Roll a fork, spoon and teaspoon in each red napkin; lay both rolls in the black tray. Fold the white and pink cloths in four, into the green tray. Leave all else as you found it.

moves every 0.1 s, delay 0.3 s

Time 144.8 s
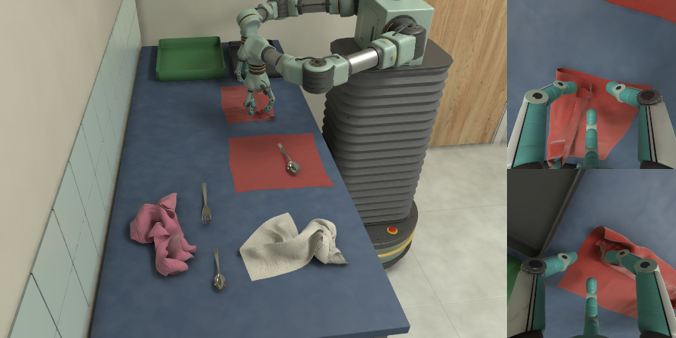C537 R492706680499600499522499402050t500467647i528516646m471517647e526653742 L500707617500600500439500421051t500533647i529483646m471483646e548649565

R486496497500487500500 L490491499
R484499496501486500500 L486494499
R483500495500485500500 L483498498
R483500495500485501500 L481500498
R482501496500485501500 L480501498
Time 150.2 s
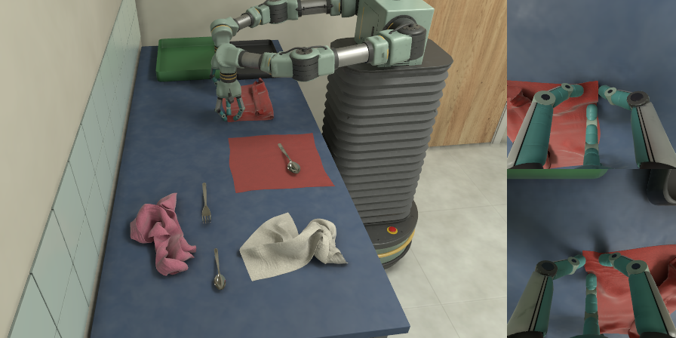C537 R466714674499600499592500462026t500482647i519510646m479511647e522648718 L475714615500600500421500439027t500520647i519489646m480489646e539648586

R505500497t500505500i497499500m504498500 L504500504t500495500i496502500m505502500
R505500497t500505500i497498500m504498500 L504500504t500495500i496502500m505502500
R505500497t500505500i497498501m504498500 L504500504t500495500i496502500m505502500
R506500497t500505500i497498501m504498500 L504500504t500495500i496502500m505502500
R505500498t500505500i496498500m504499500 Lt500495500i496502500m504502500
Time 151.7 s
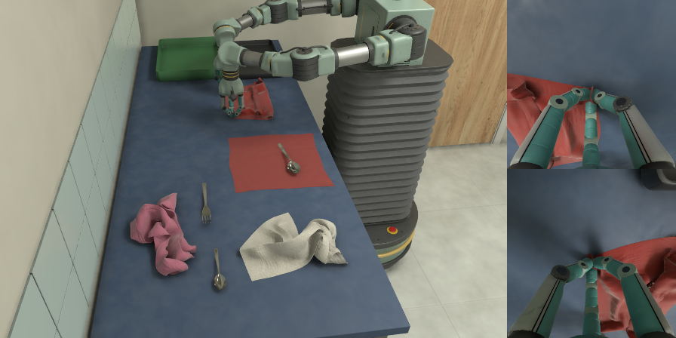C537 R468713671499600499592500462002t500494648i509506647m491506648e522649718 L477714619500600500421500439000t500505648i508495648m492494647e539648586

Lt500465471m539525458
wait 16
R503498501 L503498500
R505495501 L505495500
R507490502 L506490500
R508486502 L508486500
R509484501 L509484500e501498496
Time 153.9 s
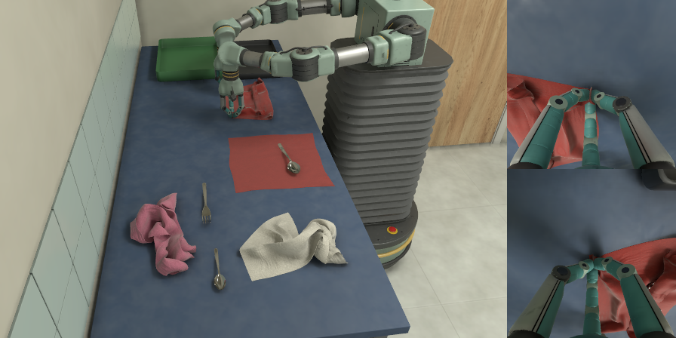C537 R469714671499600499592500462000t500496647i508506647m492506647e522649718 L477714619500600500421500439000t500505647i507495647m493494647e539648585

R509485501 L509485500e500497497
R507487501 L507487500
R506490501 L505490500
L503493500
hold
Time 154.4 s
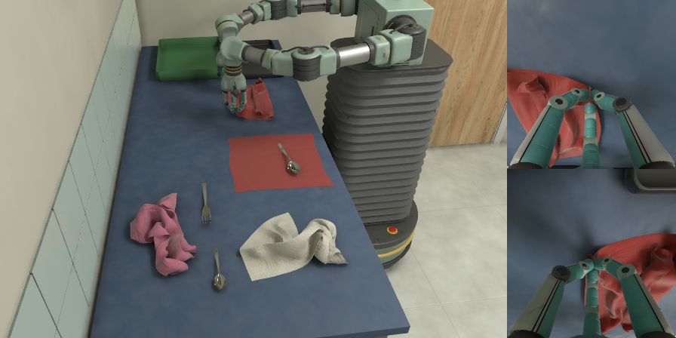C537 R471709671499600499592500461000t500496647i508506647m492506647e522645722 L480709619500600500421500439000t500505647i507495647m493494647e540646582

R502498500
hold
hold
hold
hold
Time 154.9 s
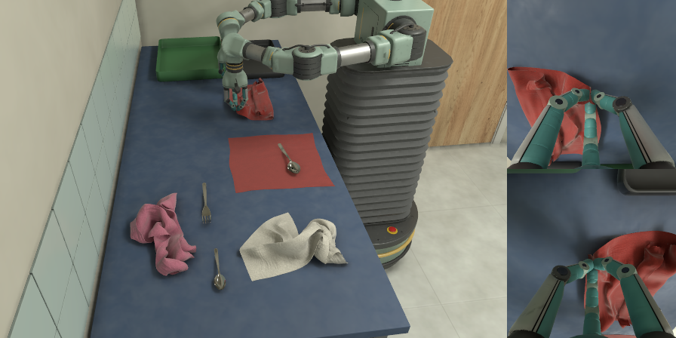C537 R473706672499600499592500461000t500496647i508506647m492506647e522644723 L480706619500600500421500439000t500505647i507495647m493494647e541645581

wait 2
R505495501 L504495500
R507492502 L507492500
R509489503 L509490500
R509488503 L510489500
R511487502 L511487500
R511486502 L511486500
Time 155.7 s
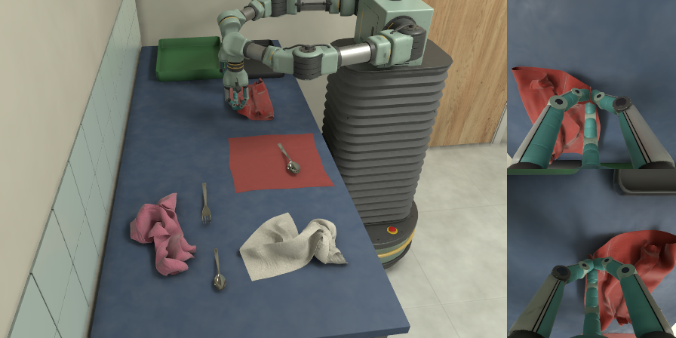C537 R474705672499600499592500461000t500496647i508506647m492506647e522644725 L482705619500600500421500439000t500505647i507495647m493494647e541644580

R512484503 L513485500
R513482503 L514484501
R516481504 L516483501
R517482504 L517482500
R519484504 L519484500
